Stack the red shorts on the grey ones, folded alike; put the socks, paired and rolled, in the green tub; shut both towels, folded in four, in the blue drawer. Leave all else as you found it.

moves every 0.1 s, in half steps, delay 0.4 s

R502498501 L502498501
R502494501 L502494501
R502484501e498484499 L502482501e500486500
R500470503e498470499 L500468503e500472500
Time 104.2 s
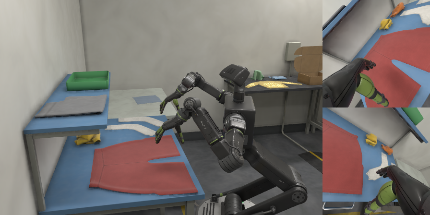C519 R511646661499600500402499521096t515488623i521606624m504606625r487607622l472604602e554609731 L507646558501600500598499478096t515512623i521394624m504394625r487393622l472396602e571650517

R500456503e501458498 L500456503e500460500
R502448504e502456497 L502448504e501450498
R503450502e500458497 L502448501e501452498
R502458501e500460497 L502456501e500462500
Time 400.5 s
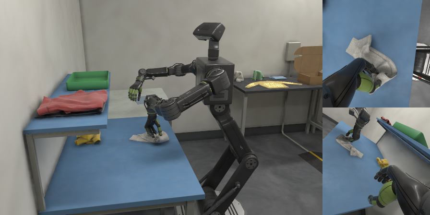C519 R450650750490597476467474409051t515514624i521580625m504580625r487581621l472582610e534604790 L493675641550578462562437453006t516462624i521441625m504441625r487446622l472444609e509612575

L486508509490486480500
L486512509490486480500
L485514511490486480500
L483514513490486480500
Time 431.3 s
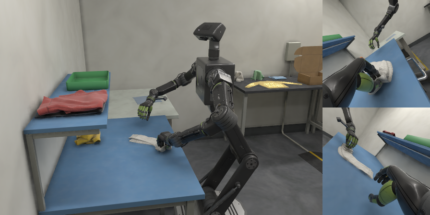C519 R469670702482587454470451418042t515518625i521575625m504576625r487576622l472578610e543622786 L503681615481586547534551421003t516463625i521445626m504446626r487452622l473450610e567610536

hold
hold
L503500502
hold
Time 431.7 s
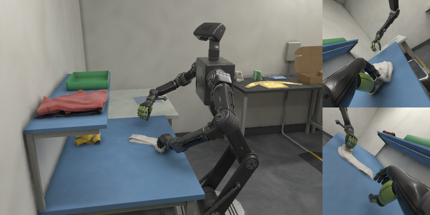C519 R469670702482587454470451418042t515518625i521575625m504576625r487576622l472578610e543622786 L503682614478583552532556424003t516463625i521445626m504446626r487452622l473450610e569614537

hold
L502498501
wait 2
L501490506486500495500
L500480510474500488500
L497476510469500488500e473460490
L497478510469500488500
L497480510471500486500
L499482509472500487500
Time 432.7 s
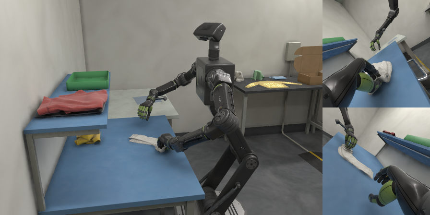C519 R469670702482587454470451418042t515518625i521575625m504576625r487576622l472578610e543622786 L503682615480585549533552421003t516463625i521445626m504446626r487452622l473450610e568612536

L497484510472500487500
L497486510469500488500
L496488509469498488500
L496488509469498488500
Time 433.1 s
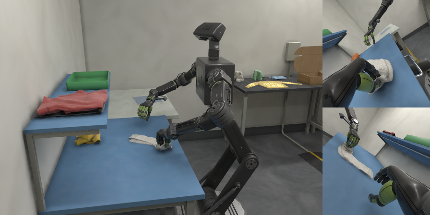C519 R469670702482587454470451418042t515518625i521575625m504576625r487576622l472578610e543622786 L502678617489595528536530412003t516463625i521445626m504446626r487452622l473450610e561604535

L495488511469498488500
L496490512469500488500e438500524
L498490513469500488500e435500529
L495492514469500488500
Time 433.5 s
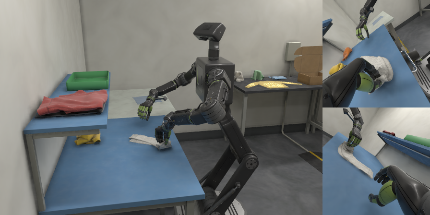C519 R469670702482587454470451418042t515518625i521575625m504576625r487576622l472578610e543622786 L502676618498600506538507408003t516463625i521445626m504446626r487452622l473450610e552601536

L495492514469500488500
L498494513469500488500
L498494513471500486500
L496494512471500486500
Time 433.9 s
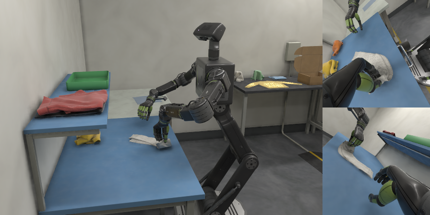C519 R469670702482587454470451418042t515518625i521575625m504576625r487576622l472578610e543622786 L501674619507598483538481409003t516463625i521445626m504446626r487452622l473450610e540602541

L496496512469500488500
L498498513469500488500
L497498515469500488500
L497498515469500488500
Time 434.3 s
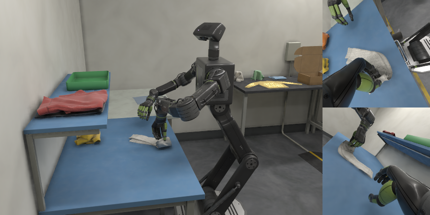C519 R469670702482587454470451418042t515518625i521575625m504576625r487576622l472578610e543622786 L500673621516591461535458416003t516463625i521445626m504446626r487452622l473450610e526603551

L498498513469500488500
L498498513472500487500e456488567
L495498514472500487500e460486570
L495500514469500488500
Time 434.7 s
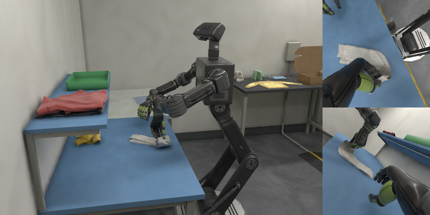C519 R469670702482587454470451418042t515518625i521575625m504576625r487576622l472578610e543622786 L499672624525577441530436429003t515463625i521445626m504446625r487452622l473450610e513603563

L498502513469500488500
L499502512472500487500
L498500506483502493500
hold
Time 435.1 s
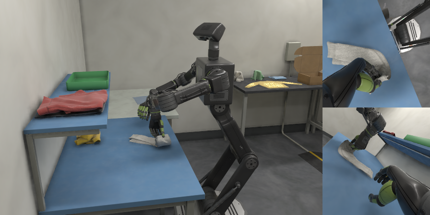C519 R469670702482587454470451418042t515518625i521575625m504576625r487576622l472578610e543622786 L498671626531559426523419445003t515463625i521445626m504446625r487452622l473450610e504601578

L501498498
hold
hold
hold
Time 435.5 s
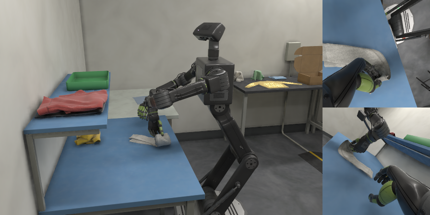C519 R469670702482587454470450418042t515518625i521575625m504576625r487576622l472578610e543622786 L497671629535541416515409462003t515463625i521445626m504446625r487452622l473450610e500603591

L505496494513500507500
L508496486526500512500
L508496481532500513500
L508496481532500513500
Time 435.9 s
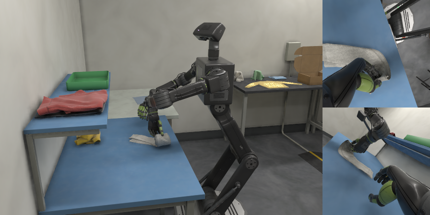C519 R469670702482587454470451418042t515518625i521575625m504576625r487576622l472578610e543622786 L497671628535541416515409462003t515463625i521445626m504446625r487452622l473450610e500603591

L507496483531500512500
L508498486531498512500
L508500486531498512500
L507498483532500513500
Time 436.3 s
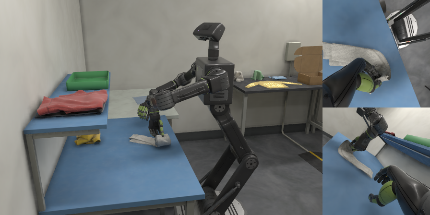C519 R469670702482587454470450418042t515518625i521575625m504576625r487576622l472578610e543622786 L498671627531556423521417448003t515463625i521445626m504446625r487452622l473450610e503602580

L508500481532500513500
L510500483531500512500
L509500484529500514500e557496445
L508502486531500515500
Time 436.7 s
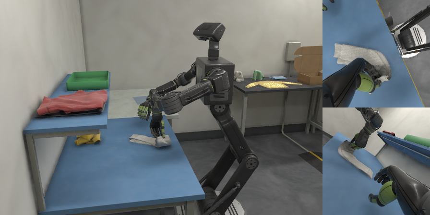C519 R469670702482587454470450418042t515518625i521575625m504576625r487576622l472578610e543622786 L499672624526575439529434431003t515463625i521445626m504446625r487452622l473450610e511602566

L506504485532500513500
L507504483531500512500
L507504483531500512500
L509506484531500512500
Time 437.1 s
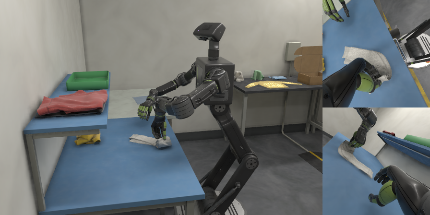C519 R469670702482587454470450418042t515518625i521575625m504576625r487576622l472578610e543622786 L500672622517589458534455418002t515463625i521445626m504446625r487452622l473450610e524602552

L509508484532500513500
L508510486532500513500
L508510486531500512500
L509510487531500512500
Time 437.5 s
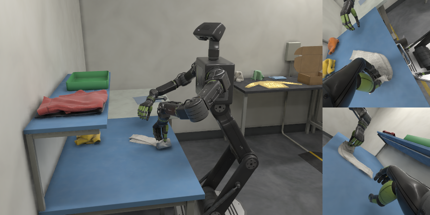C519 R469670702482587454470450418042t515518625i521575625m504576625r487576622l472578610e543622786 L501674619508598481537479410002t515463625i521445626m504446625r487452622l473450610e538601542

L507512487531500512500
L505512489528500513500
L504512491526500512500
L504514491526500512500
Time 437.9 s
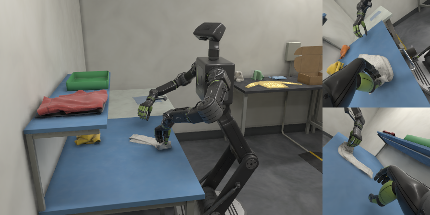C519 R469670702482587454470451418042t515518625i521575625m504576625r487576622l472578610e543622786 L502676617498600505538505408002t515463624i521445626m504446625r487452622l473450610e551600536

L504516491528502513500
L504518491529502514500
L505516494528500513500t500499500r500499500l500499500
L502508497522498511500t499500500i500499500m500499500r500496500l499496500e527538510
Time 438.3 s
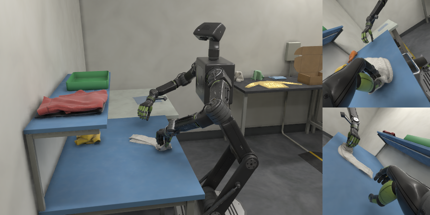C519 R469670702482587454470451418042t515518625i521575625m504576625r487576622l472578610e543622786 L503679616490596526537528411002t515463624i521445626m504446625r487452622l473450610e560602534

L502502501514500508500t500504500i500495500m500494500r500492500l499490500e520530510
L502498504511500505500t500505500i500494500m500493500r500492500l500491500
Lt500507500i500493500m500492500r500489500l501492500
L499496504503500502500r500491500l500493500
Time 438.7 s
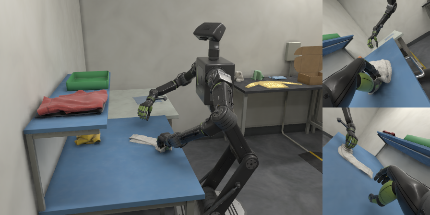C519 R469670702482587454470451418042t515518625i521575625m504576625r487576622l472578610e543622786 L503682614483589543534546418002t515463624i521445626m504446625r487452622l473450610e567610536

L499494504500500500500t500505500i500494500m500494500r500491500l500492500e505508504
L501494506r500494500l500493500e506506502
L501496508496500499500t500505500i500495500m500495500r500494500l500493500e500502500
L500496507492500497500e496498499
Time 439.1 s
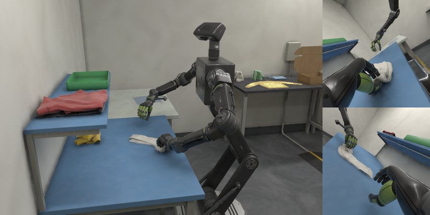C519 R469670702482587454470451418042t515518625i521575625m504576625r487576622l472578610e543622786 L503683615478582552532557424013t515467625i521439625m504439625r487443622l472440609e570615537

L500496507491500496500t500506500i500495500m500495500r500495500l500495500e492492497
L499496509489500495500t500504500
L498496506491500496500
hold
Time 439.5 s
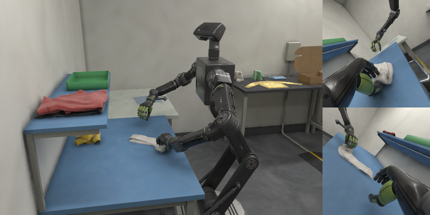C519 R469670702482587454470451418042t515518625i521575625m504576625r487576622l472578610e543622786 L502682616478583552532556424024t515472625i521434625m504433625r487433621l472431609e571616538

L503498500497500500500
hold
hold
L502498501
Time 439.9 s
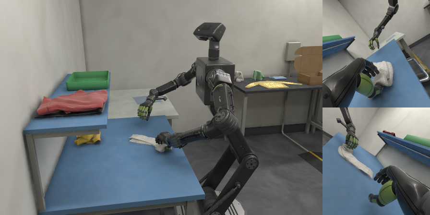C519 R469670702482587454470451418042t515518625i521575625m504576625r487576622l472578610e543622786 L502682617481587546534549420034t515477624i522429625m504429625r487428622l472426609e568614537

L501500506492500497500t500502500i499498500m500498500r500498500l500498500
L500502510480500490500
L497502510472500487500
L496502509469500488500
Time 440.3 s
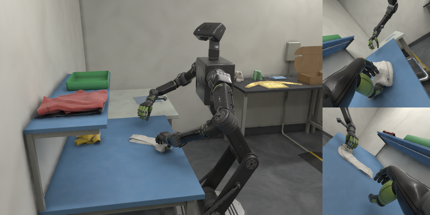C519 R469670702482587454470451418042t515518625i521575625m504576625r487576622l472578610e543622786 L502682617481588544534548419034t515478624i522429625m504429625r487428622l472426609e568613537

L498502506477500491500t501496500i500502500m500501500r500506500l500506500
L499500504492500497500t501486497i500507499m500504499
L502500504506500502500t502473493i500514497m500508498
L500500503509500504500t504462484i500521493m500512496r500503500l500503500
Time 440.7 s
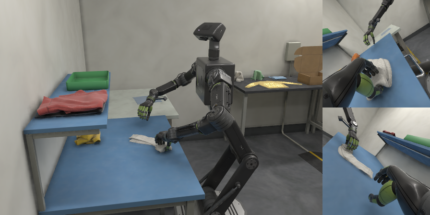C519 R469670702482587454470451418042t515518625i521575625m504576625r487576622l472578610e543622786 L502683618487593533536536414037t515479624i521427626m504427625r487426622l472425610e562610536

L499500504509500504500t504466483i500520493m500512496r500504500l500503500
L499500504511500505500t503477488i499516494m500510497r500505500l500505500
L499500504511500505500i499517494
L500500503514500505500t503478487i499519493m500508498r500504500l500504500
